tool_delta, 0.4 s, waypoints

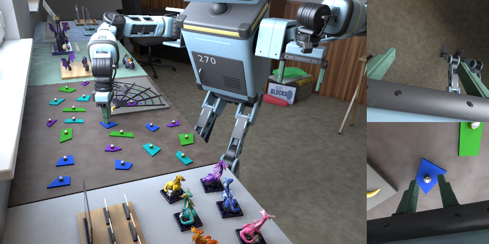R -284 557 1084, 0 100 0, 1 0 -100, 35. L 384 338 944, 0 100 0, -84 0 55, 110. Base. Camera 1388, 1 46 89, 100 -3 0

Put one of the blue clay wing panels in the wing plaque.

R501500503500500500465 L500500500 B500500500
